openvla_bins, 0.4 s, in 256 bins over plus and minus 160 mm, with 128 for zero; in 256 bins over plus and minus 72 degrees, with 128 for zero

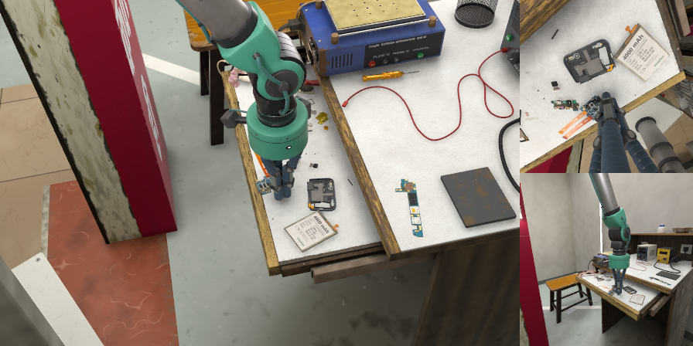R 40 33 1136, 7 65 76, 33 70 -63, 3. Camera 904, -6 -65 -76

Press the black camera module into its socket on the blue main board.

128 133 133 128 128 128 14
